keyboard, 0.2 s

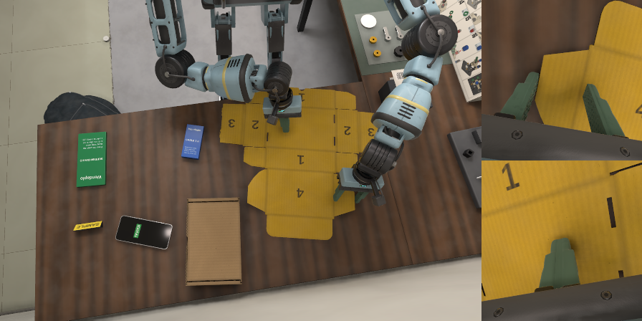R 156 991 381, 22 92 -33, -97 25 6, 0. L 330 976 152, -10 93 -36, -99 -9 7, 56. Base. Camera 1008, 1 96 26, 100 -1 0

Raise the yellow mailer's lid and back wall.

L> a8 r14 w1 x1
